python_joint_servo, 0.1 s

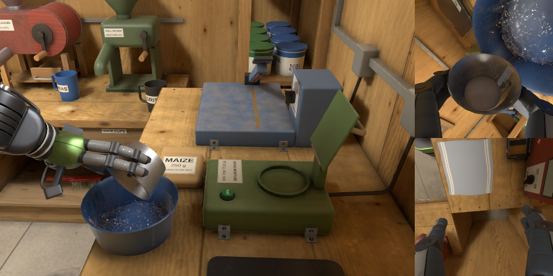R joints 42 64 22 -28 -115 -47, 528 -682 1086, 0 0 -100, 100 0 0, 126, tips 0 -75 146, 12 74 147, -12 74 147. L joints -23 -29 121 -40 -83 7, 427 223 989, 89 16 -44, -43 63 -65, 86, tips 0 52 145, 12 -54 147, -12 -49 146. Torso joints 761. Camera 590 -293 1350, -5 87 -49, 100 5 -1
right.servo_j([0.727, 1.115, 0.388, -0.492, -2.013, -0.824])
right.gripper.move(0.126)
right.move_thumb(0.000, -0.075, 0.146)
right.move_index(0.012, 0.074, 0.147)
right.move_middle(-0.012, 0.074, 0.147)
left.servo_j([-0.410, -0.507, 2.117, -0.704, -1.442, 0.130])
left.gripper.move(0.086)
left.move_thumb(0.000, 0.052, 0.145)
left.move_index(0.012, -0.054, 0.147)
left.move_middle(-0.012, -0.049, 0.146)
torso.move(0.761)

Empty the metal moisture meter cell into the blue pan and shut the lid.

right.servo_j([0.727, 1.116, 0.385, -0.492, -2.012, -0.823])
left.servo_j([-0.561, -0.557, 2.085, -1.063, -1.420, 0.201])
left.gripper.move(0.072)
left.move_thumb(0.000, 0.035, 0.145)
left.move_index(0.012, -0.038, 0.147)
left.move_middle(-0.012, -0.035, 0.146)
